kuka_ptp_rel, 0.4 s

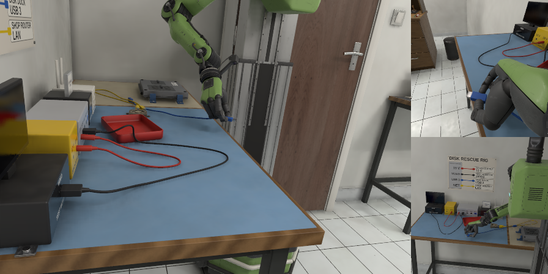R joints -39 43 111 -25 88, 336 -324 33, 32 39 -86, 80 -60 3, 4, tips 18 33 106, 18 60 108, 7 45 62, -10 43 56. Torso joints 772. Base. Camera 1098 -663 268, -89 32 -33, 31 95 10

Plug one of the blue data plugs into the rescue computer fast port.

PTP_REL {A1 8.66, A2 -8.55, A3 0.06, A4 -10.43, A5 -4.51}
GRIP(0.0)
